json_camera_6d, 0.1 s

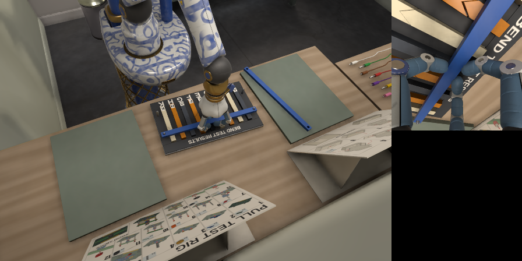R 54 -22 850, -1 55 83, 32 79 -52, 19, tips 0 -21 132, 13 8 131, -13 9 130. Base. Camera 751, 3 -50 -87
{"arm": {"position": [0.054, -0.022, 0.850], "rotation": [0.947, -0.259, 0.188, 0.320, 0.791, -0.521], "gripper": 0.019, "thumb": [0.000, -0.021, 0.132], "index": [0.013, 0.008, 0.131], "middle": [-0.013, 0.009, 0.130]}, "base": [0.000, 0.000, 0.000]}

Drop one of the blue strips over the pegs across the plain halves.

{"arm": {"position": [0.055, -0.023, 0.848], "rotation": [0.947, -0.259, 0.188, 0.320, 0.791, -0.522], "gripper": 0.016, "thumb": [0.000, -0.019, 0.131], "index": [0.014, 0.007, 0.131], "middle": [-0.013, 0.008, 0.130]}, "base": [0.000, 0.000, 0.000]}
